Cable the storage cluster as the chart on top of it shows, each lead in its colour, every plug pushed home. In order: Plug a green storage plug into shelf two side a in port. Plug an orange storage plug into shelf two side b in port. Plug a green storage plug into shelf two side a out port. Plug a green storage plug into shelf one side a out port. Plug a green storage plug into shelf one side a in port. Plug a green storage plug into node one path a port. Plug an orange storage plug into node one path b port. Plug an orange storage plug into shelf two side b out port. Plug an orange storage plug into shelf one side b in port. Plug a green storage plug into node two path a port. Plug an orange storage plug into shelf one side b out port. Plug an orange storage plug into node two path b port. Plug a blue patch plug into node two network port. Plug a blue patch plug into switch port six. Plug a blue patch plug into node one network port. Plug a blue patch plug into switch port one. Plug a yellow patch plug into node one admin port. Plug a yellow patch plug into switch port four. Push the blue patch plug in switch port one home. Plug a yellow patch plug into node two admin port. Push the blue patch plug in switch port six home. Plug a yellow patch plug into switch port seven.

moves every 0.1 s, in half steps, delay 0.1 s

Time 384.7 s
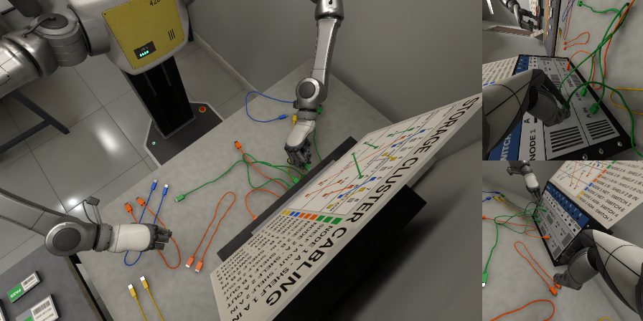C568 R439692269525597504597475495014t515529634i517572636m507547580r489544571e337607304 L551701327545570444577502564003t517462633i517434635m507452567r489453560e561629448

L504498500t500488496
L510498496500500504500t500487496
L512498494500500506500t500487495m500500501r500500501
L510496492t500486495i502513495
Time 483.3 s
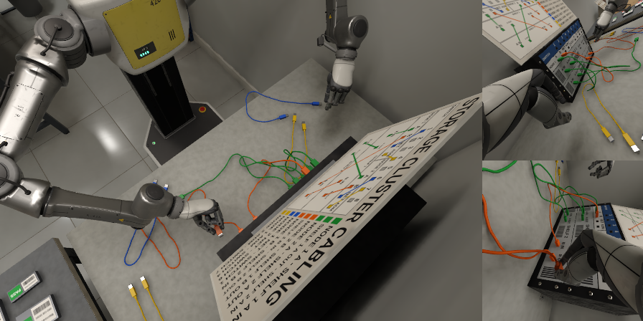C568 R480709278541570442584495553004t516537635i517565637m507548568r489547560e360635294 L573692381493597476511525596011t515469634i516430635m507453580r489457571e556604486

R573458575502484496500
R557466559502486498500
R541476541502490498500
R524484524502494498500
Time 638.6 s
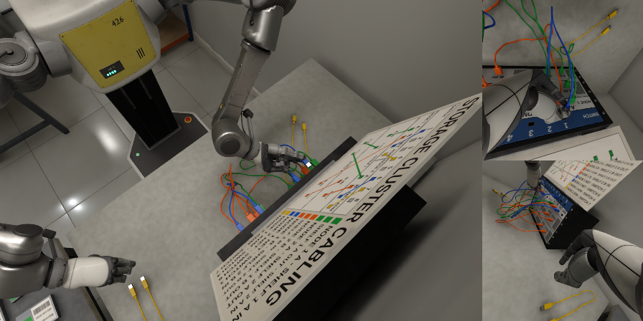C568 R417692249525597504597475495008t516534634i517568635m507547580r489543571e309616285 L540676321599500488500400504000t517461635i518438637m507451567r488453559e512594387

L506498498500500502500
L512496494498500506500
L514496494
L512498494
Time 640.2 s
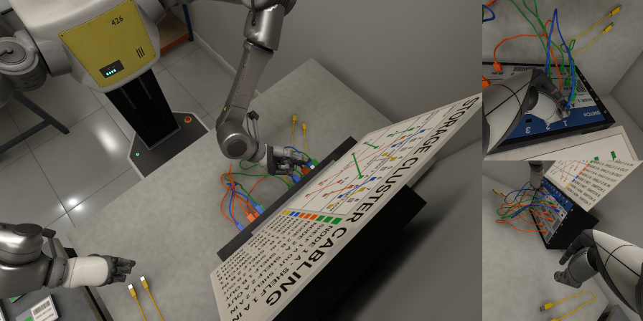C568 R417692250525597504597475495008t516534634i517568635m507547580r489543571e309616285 L543676319599502489503400505000t517460635i517439636m507451568r488453560e513595388

hold
hold
hold
L500498500
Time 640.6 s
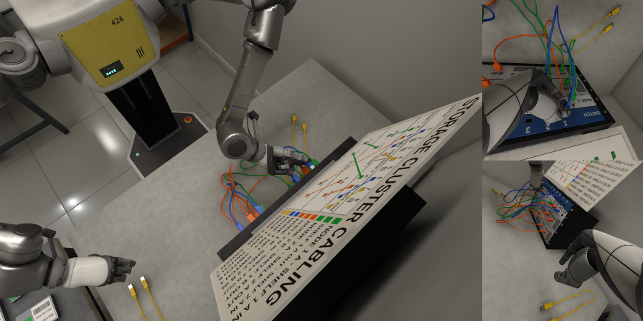C568 R417692250525597504597475495008t516534634i517568635m507547580r489543571e309616285 L543676319599502489503400505000t517460635i517439636m507451568r488453560e513595387

L496498504
L498496502
L500492500
L504492498
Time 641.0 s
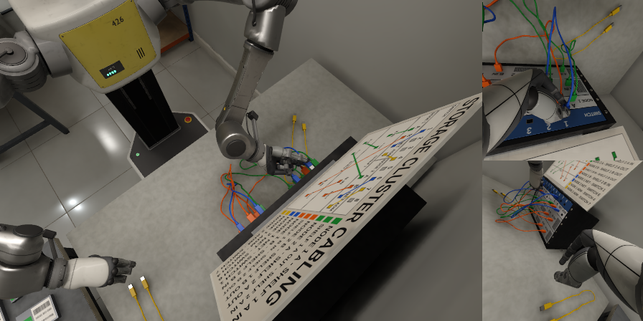C568 R417692249525597504597475495008t516534634i517568635m507547580r489543571e309616285 L543676318599502488503400505000t517460635i517439636m507451568r488453560e513595388

L510494496
hold
hold
L506498494
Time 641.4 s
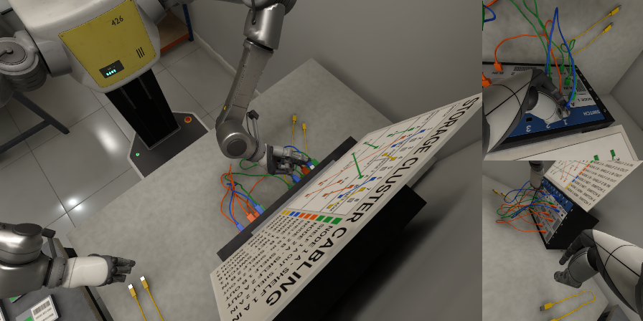C568 R417692250525597504597475495008t516534634i517568635m507547580r489543571e309616285 L543675319599502489503400505000t517460635i517439636m507451568r488453560e513595388

hold
hold
hold
hold
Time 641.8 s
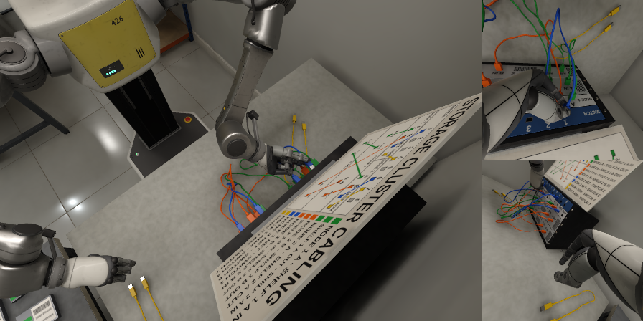C568 R417692250525597504597475495008t516534634i517568635m507547580r489543571e309616285 L543675319599502489503400505000t517460635i517439636m507451568r488453560e513595388

hold
Lt507465483
hold
hold
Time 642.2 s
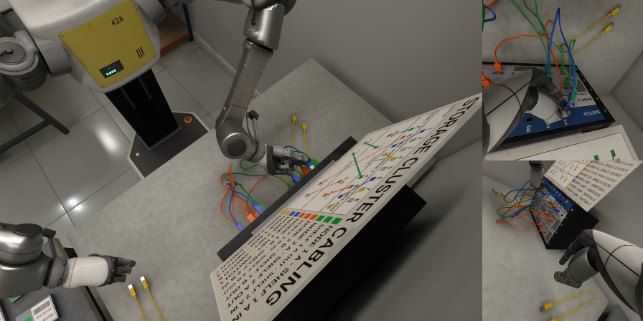C568 R417692250525597504597475495008t516534634i517568635m507547580r489543571e309616285 L543675319599502489503400505000t517460635i517439636m507451568r488453560e513595388

hold
hold
hold
L502498500
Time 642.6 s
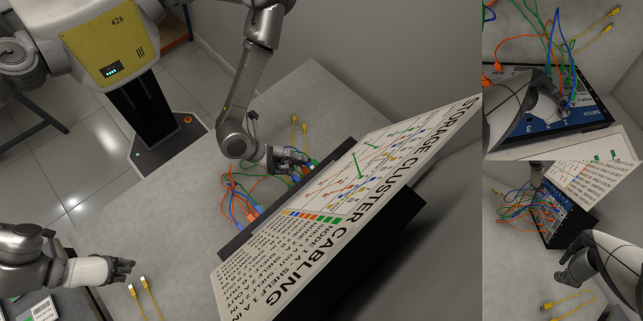C568 R417692250525597504597475495008t516534634i517568635m507547580r489543571e309616285 L543675318599502489503400505000t517460635i517439636m507451568r488453560e513595388

L496498506e496494500
L500500506
L504500504
L508498502t506468486i507534483
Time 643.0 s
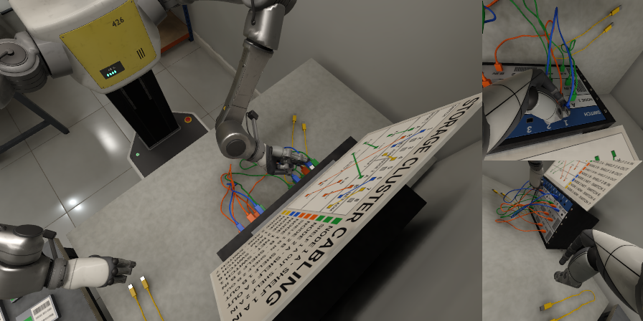C568 R417692249525597504597475495008t516534634i517568635m507547580r489543571e309616285 L543675319599502488503400505000t517460635i517439636m507451568r488453560e513594388

L512498498t507465483i508537480
Lt507465483
Lt507465483
Lt507465483
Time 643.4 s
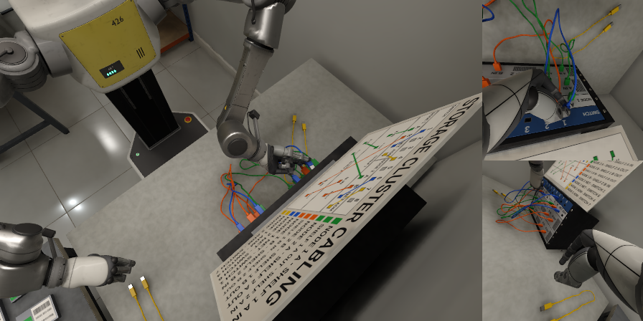C568 R417692250525597504597475495008t516534634i517568635m507547580r489543571e309616285 L543675319599502488503400505000t517460635i517439636m507451568r488453560e513594388

hold
hold
L502498502
L498498506
L500500504
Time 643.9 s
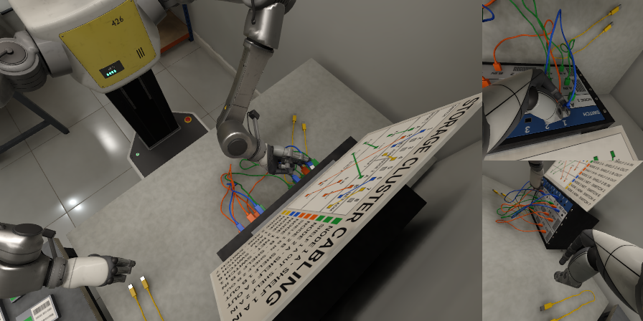C568 R417692250525597504597475495008t516534634i517568635m507547580r489543571e309616285 L543675319599502488503400505000t517460635i517439636m507451568r488453560e513594388

L504500502
L508500500t506468486i507534483
L510500496t507465483i508537480
Lt507465483
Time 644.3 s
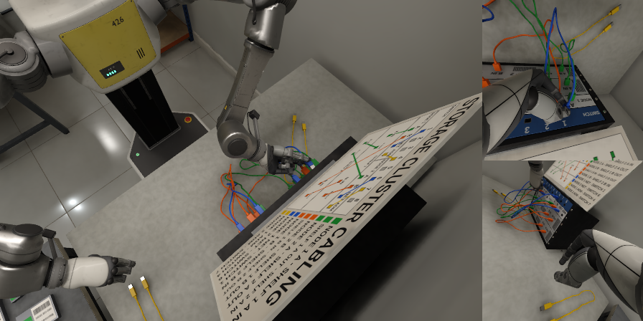C568 R417692250525597504597475495008t516534634i517568635m507547580r489543571e309616285 L544675319599502488503400505000t517460635i517439636m507451568r488453560e513594388

Lt507465483
Lt507465483
hold
hold
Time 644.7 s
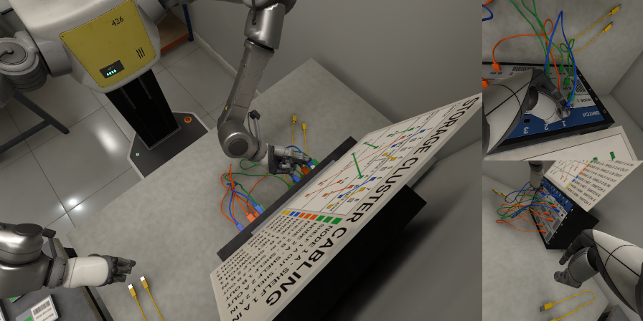C568 R417692250525597504597475495008t516534634i517568635m507547580r489543571e309616285 L544676319599502489503400505000t517460635i517439636m507451568r488453560e513595388

hold
hold
hold
hold
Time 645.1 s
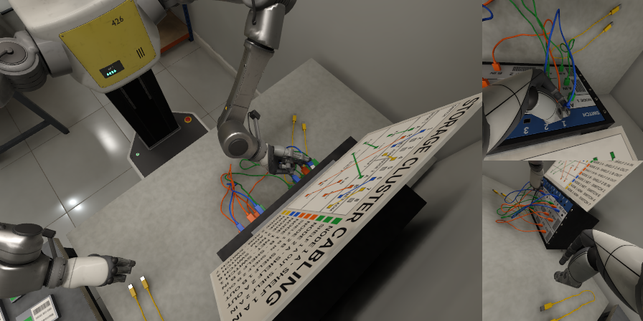C568 R417692250525597504597475495008t516534634i517568635m507547580r489543571e309616285 L544676319599502489503400505000t517460635i517439636m507451568r488453560e513595388

hold
hold
hold
hold
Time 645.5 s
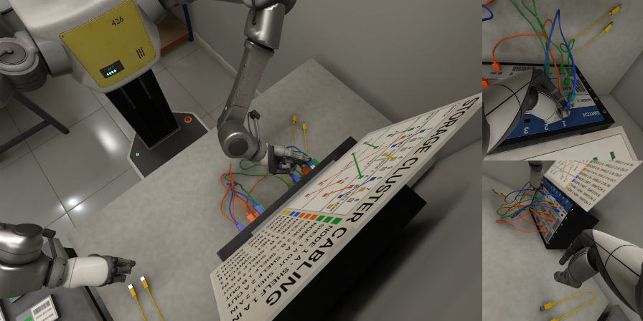C568 R417692250525597504597475495008t516534634i517568635m507547580r489543571e309616285 L544676319599502489503400505000t517460634i517439636m507451568r488453560e513595388

L500498502
L496498506
L498496504
L500492500t506468486i507534482
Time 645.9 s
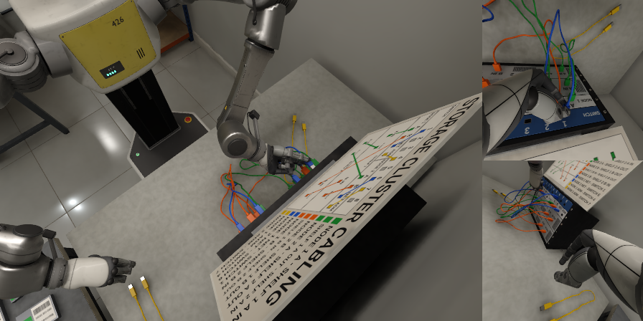C568 R417692249525597504597475495008t516534634i517568635m507547580r489543571e309616285 L543676319599502488503400505000t517460635i517438636m507451568r488453560e513594388

L502492498t505476491i505527488m500500499r500500499
L506494496t504482494i504522491
Lt505478492i505525489
L504498498500500500500t505474489i505528487
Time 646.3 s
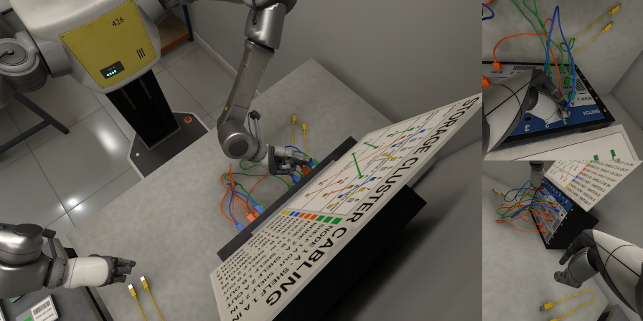C568 R417692250525597504597475495008t516534634i517568635m507547580r489543571e309616285 L544675318599502488503400505000t517461635i518439636m507451567r488453559e513594388

Lt506470487i506530485r500500501
Lt506466485i507533483m500500501
Lt507464483i508536480
Lt507464483
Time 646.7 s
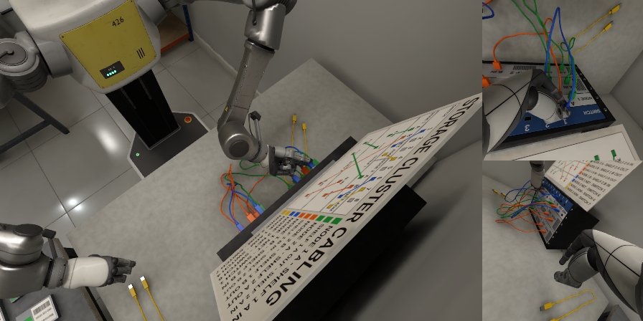C568 R417692250525597504597475495008t516534634i517568635m507547580r489543571e309616285 L544675318599503489503400505000t517461635i517439636m507451567r488453560e513594388

hold
hold
L506498498
L508498494
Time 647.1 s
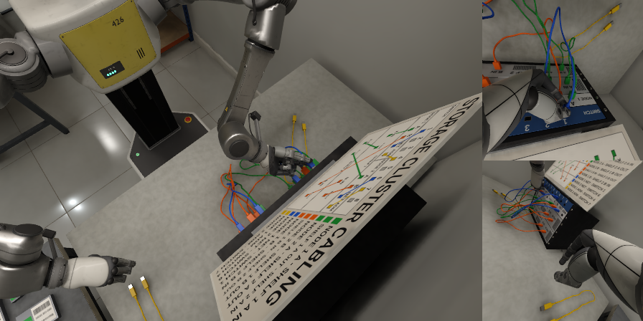C568 R417692250525597504597475495008t516534634i517568635m507547580r489543571e309616285 L544675318599503489503400505000t517461635i517439636m507451568r488453560e513594388

L510498490
L514498488
hold
hold
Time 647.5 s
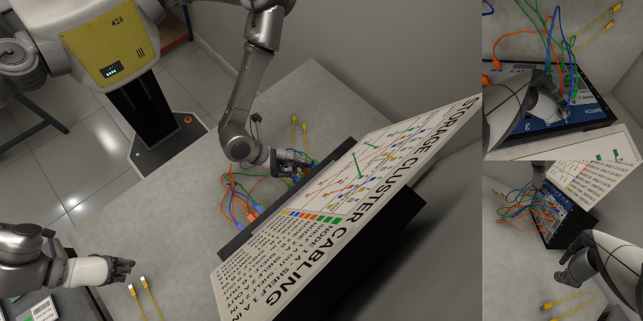C568 R417692250525597504597475495008t516534634i517568635m507547580r489543571e309616285 L545675316599503489503400505000t517461635i517439636m507451568r488453560e513595387

hold
hold
hold
hold
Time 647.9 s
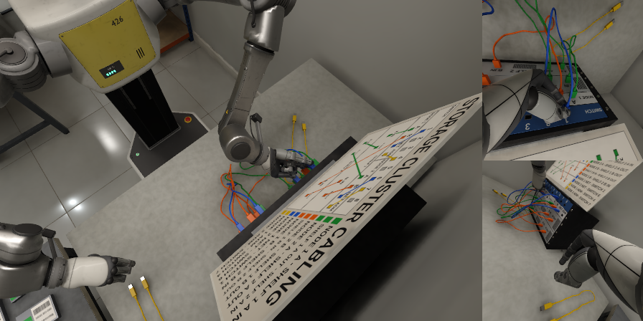C568 R417692250525597504597475495008t516534634i517568635m507547580r489543571e309616285 L545675316599503489503400505000t517461635i517439636m507451568r488453560e513595387

hold
hold
L512498494
L514500492
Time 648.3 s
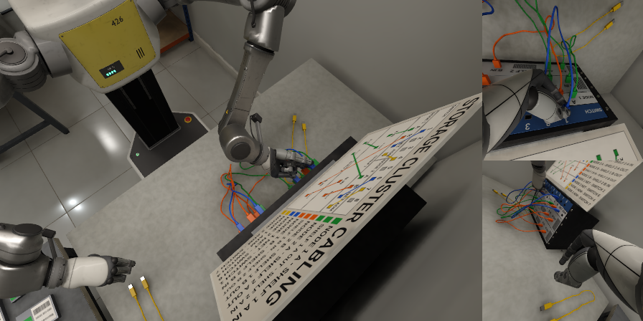C568 R417692250525597504597475495008t516534634i517568635m507547580r489543571e309616285 L545675316599503489503400505000t517461635i517439636m507451568r488453560e513595387

Lt505463482
Lt505463482
Lt505463482
Lt504463482i507535481
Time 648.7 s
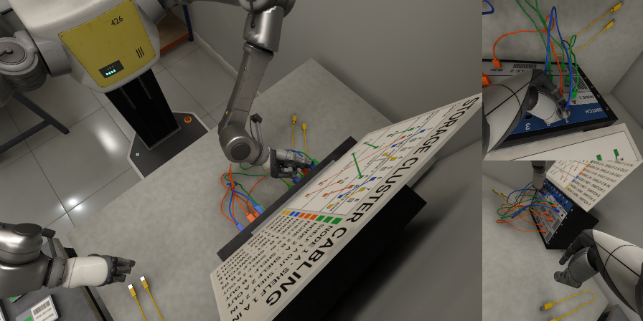C568 R417692250525597504597475495008t516534634i517568635m507547580r489543571e309616285 L545675316599503489503400505000t517461635i517440636m507451568r488453560e512596387

Lt504463482
L512500496t505463482
L506498500t505463482
L500498506t505463482
L498498506t505463482
Lt505463482
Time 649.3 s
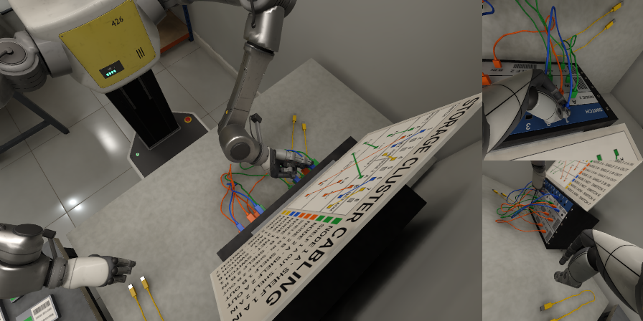C568 R417692249525597504597475495008t516534634i517568635m507547580r489543571e309616285 L545675316599503489503400505000t517461635i518440636m507451568r488453560e513595387

L500498504t505463482
Lt504466484i506533483
Lt503474490i504525489m500500499r500500499
Lt502481493i503518493
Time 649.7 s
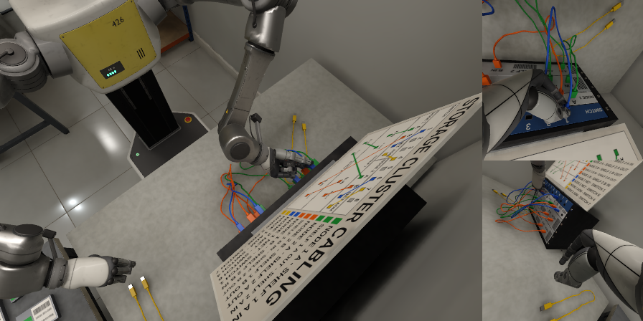C568 R417692249525597504597475495008t516534634i517568635m507547580r489543571e309616285 L545675316599502489503400505000t517461635i518439636m507451568r488453560e513595387

Lt501490497i501510497
Lt500499500i500501500m500500501r500500501
Lt500501500i499500500m500500501r500500501
hold
Li500500499
Lt500500499i500499499
Lt500504499i500496499
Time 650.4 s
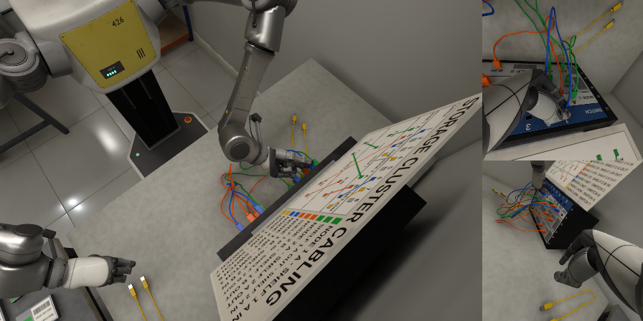C568 R417692249525597504597475495008t516534634i517568635m507547580r489543571e309616285 L545675316599502488503400505003t516463635i517437636m507451568r488453560e513595387

Lt499506499i499493499m500499504r500502505
Lt499505499i499495499m500502507r500501505
Lt500501500i499498500m500504507r501501506
L490498506m499501506r501501506
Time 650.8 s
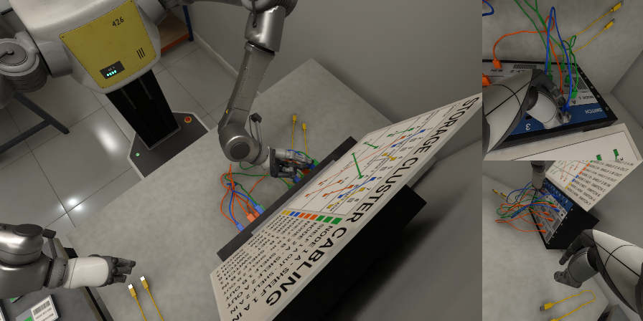C568 R417692250525597504597475495008t516534634i517568635m507547580r489543571e309616285 L545675316599502488503400505010t515468634i517431635m507453574r489454565e513595387

L472498512m499499504
L454494517m499499504r500502504e486486490
L444486521500500502500r500501502
L452468523498500504500m500500502
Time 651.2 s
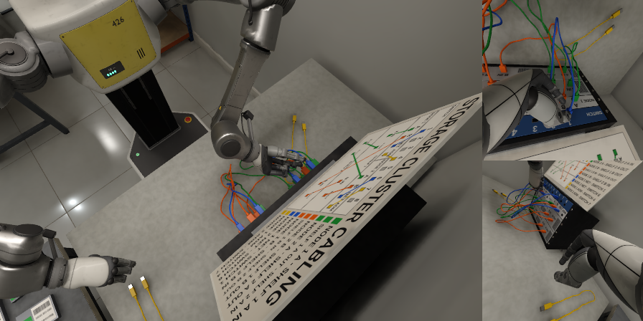C568 R417692249525597504597475495008t516534634i517568635m507547580r489543571e309616285 L536674319599503488503400505009t516467634i516432636m506453579r489457571e511592387

L476440524494498508500
L500418526492498512500
L514406530490498516500
L521424538486498524500
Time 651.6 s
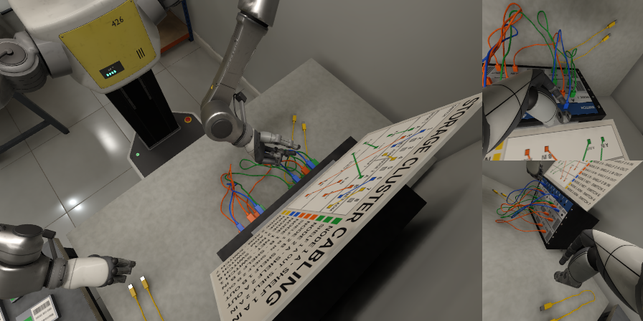C568 R417692249525597504597475495008t516534634i517568635m507547580r489543571e309616285 L533661323599509488510401509009t516467634i516432636m507453580r489457571e512584394

L527464550484496532500e537478595
L535512562483496542500e547506603
L543554569485498550500
L547580575489500554500
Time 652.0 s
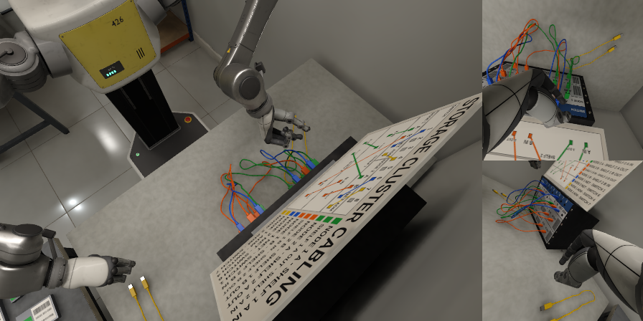C568 R417692250525597504597475495008t516534634i517568635m507547580r489543571e309616285 L539658334593534487536409521009t516467634i516432635m507453580r489457571e520578416

L547590575493500558500
L545590575497502560500
L547588575501504560500
L549590575507506560500
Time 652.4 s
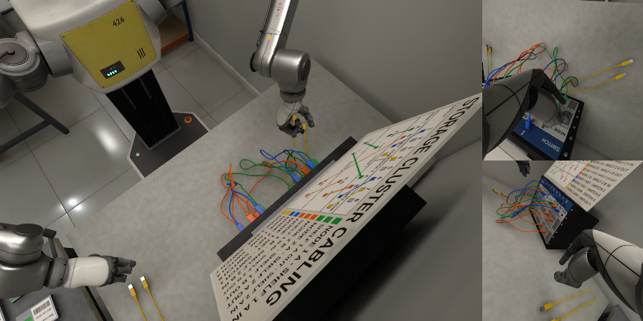C568 R417692250525597504597475495008t516534634i517568635m507547580r489543571e309616285 L548679350570570485571434523009t516467634i516432635m507453580r489457571e530589438

L549590573511508560500
L547594571515512560500
L547596569519514558500e523592456
L539594561519516552500e519600436
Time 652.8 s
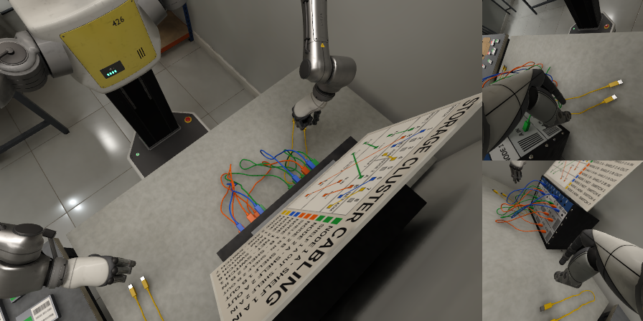C568 R417692250525597504597475495008t516534634i517568635m507547580r489543571e309616285 L558700366532594489594469513009t516467634i516432635m507453580r489457571e536604444

L531590550519514542500e509602428
L521576538516512530500e503592426
L512554526510508520500
L504530514506504510500
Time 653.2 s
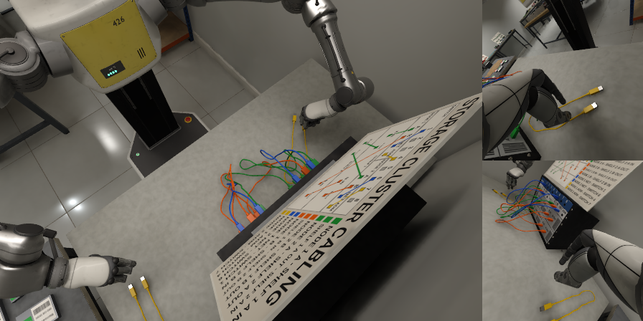C568 R417692250525597504597475495008t516534634i517568635m507547580r489543571e309616285 L564720376502600498600498502009t516467634i516432635m507453580r489457571e538627430

L500510508
hold
L498498502
hold
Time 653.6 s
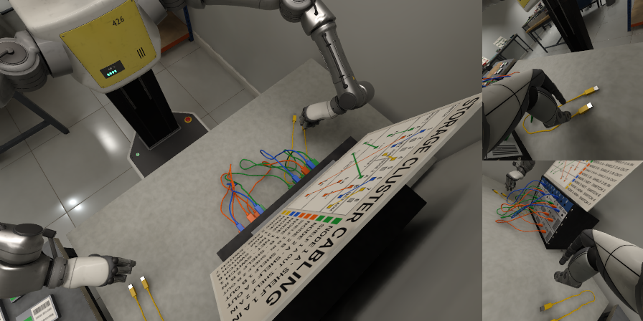C568 R417692250525597504597475495008t516534634i517568635m507547580r489543571e309616285 L564721377500600500600500501009t516467634i516432635m507453580r489457571e538629429

hold
hold
L498498500
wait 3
L498514508506504500500t500503500i500497500
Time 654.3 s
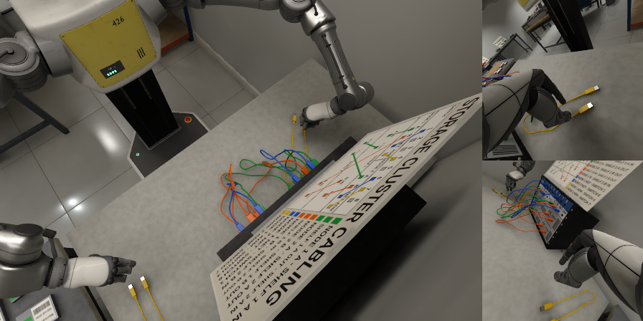C568 R417692250525597504597475495008t516534634i517568635m507547580r489543571e309616285 L564721377501600500600499501009t516467634i516432635m507453580r489457571e538629428

L498534518514508500500t500504500i500496500
L498550522518508500500
L498554524518508500500
L498548518514506500500e485546460
